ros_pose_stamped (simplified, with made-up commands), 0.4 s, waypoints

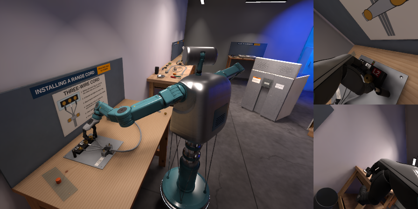R 376 -498 132, 65 2 -76, 76 -16 64, 18, tips 17 23 106, 17 70 108, 6 44 75. L 426 634 50, 0 0 -100, 18 -98 0, 24, tips 15 -24 124, 24 -62 126, 6 -64 126. Base. Camera -474 868 723, 65 -61 -45, -67 -74 4
right_pose: {position: {x: 0.3760, y: -0.4984, z: 0.1317}, orientation: {x: 0.712, y: 0.612, z: 0.266, w: 0.218}}
right_gripper: {position: 0.0185}
right_thumb: {thumb_x: 0.0167, thumb_y: 0.0233, thumb_z: 0.1062}
right_index: {index_x: 0.0168, index_y: 0.0700, index_z: 0.1078}
right_middle: {middle_x: 0.0064, middle_y: 0.0436, middle_z: 0.0745}
left_pose: {position: {x: 0.4263, y: 0.6340, z: 0.0496}, orientation: {x: 0.996, y: 0.088, z: 0.002, w: 0.000}}
left_gripper: {position: 0.0241}
left_thumb: {thumb_x: 0.0153, thumb_y: -0.0239, thumb_z: 0.1241}
left_index: {index_x: 0.0240, index_y: -0.0618, index_z: 0.1261}
left_middle: {middle_x: 0.0064, middle_y: -0.0643, middle_z: 0.1258}
base: {forward: 0.0000, left: 0.0000, turn_left: 0.000}

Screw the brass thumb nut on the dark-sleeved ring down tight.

right_pose: {position: {x: 0.3756, y: -0.4979, z: 0.1320}, orientation: {x: 0.712, y: 0.612, z: 0.266, w: 0.217}}
right_thumb: {thumb_x: 0.0167, thumb_y: 0.0235, thumb_z: 0.1061}
right_index: {index_x: 0.0161, index_y: 0.0708, index_z: 0.1075}
right_middle: {middle_x: 0.0064, middle_y: 0.0437, middle_z: 0.0746}
left_pose: {position: {x: 0.4257, y: 0.6336, z: 0.0479}, orientation: {x: 1.000, y: 0.027, z: -0.002, w: 0.002}}
left_gripper: {position: 0.0000}
left_thumb: {thumb_x: 0.0194, thumb_y: -0.0634, thumb_z: 0.1081}
left_index: {index_x: 0.0207, index_y: -0.0416, index_z: 0.1173}
left_middle: {middle_x: 0.0054, middle_y: -0.0427, middle_z: 0.1153}
base: {forward: -0.0001, left: 0.0001, turn_left: 0.000}
